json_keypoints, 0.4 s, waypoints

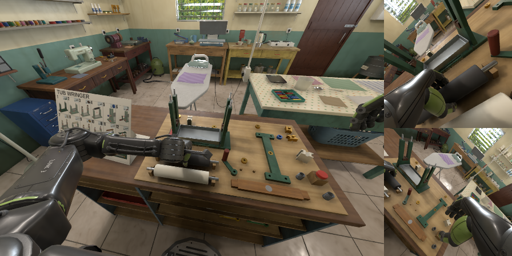R 353 -327 346, 0 0 -100, 96 27 0, 44, tips 15 17 124, 21 76 125, 4 76 125, -13 77 122, -27 78 109. L 433 93 42, 1 0 -100, -100 0 -1, 39, tips 15 -20 124, 21 -74 126, 4 -75 125, -13 -75 122, -28 -74 109. Base. Head 10 42. Camera 106 13 533, 73 13 -67, 17 -99 0
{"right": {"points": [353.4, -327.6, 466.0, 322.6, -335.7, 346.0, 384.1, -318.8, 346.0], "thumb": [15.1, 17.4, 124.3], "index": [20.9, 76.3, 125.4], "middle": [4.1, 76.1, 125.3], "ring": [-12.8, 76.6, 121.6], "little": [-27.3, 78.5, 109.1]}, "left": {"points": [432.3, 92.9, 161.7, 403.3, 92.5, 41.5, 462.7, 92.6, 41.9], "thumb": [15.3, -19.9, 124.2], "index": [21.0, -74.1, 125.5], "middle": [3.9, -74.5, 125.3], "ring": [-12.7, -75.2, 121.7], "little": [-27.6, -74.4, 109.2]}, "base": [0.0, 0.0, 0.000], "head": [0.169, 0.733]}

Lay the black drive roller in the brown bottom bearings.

{"right": {"points": [353.2, -327.7, 466.0, 322.4, -335.9, 346.0, 383.9, -319.0, 346.0], "thumb": [15.2, 16.9, 124.3], "index": [21.0, 76.6, 125.3], "little": [-27.3, 78.6, 109.1]}, "left": {"points": [432.1, 92.9, 173.8, 410.5, 92.3, 53.7, 455.3, 92.6, 54.0], "thumb": [17.2, -46.5, 117.2], "index": [20.7, -59.1, 122.5], "middle": [3.9, -66.5, 123.3], "ring": [-12.2, -71.3, 120.6], "little": [-27.7, -72.3, 109.2]}}
